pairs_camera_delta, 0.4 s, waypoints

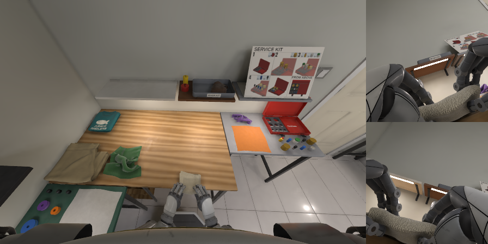R 75 406 728, -38 -27 89, 2 -96 -28, 8, tips 17 41 132, 25 64 134, 6 66 134, -11 64 132. L -1 401 731, 45 -24 86, -2 96 28, 16, tips 16 -33 133, 24 -65 135, 7 -67 135, -11 -69 132. Base. Head 0 48. Camera 836, 0 -67 -74

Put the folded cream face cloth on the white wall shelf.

R: position x=+0 y=+6 z=+2 rotation rx=-0.1 ry=+0.0 rz=+0.0 grip=-8 thumb thumb_x=-1 thumb_y=-2 thumb_z=+1 index index_x=+0 index_y=-1 index_z=+0 middle middle_x=+0 middle_y=-3 middle_z=+0 ring ring_x=+0 ring_y=-2 ring_z=+0 | L: position x=-1 y=+6 z=+2 grip=-16 thumb thumb_x=+1 thumb_y=-10 thumb_z=-3 index index_x=+0 index_y=+8 index_z=-2 middle middle_x=+0 middle_y=+7 middle_z=-1 ring ring_x=+0 ring_y=+10 ring_z=+0 | base forward=+0 left=+0 turn_left=+0.0
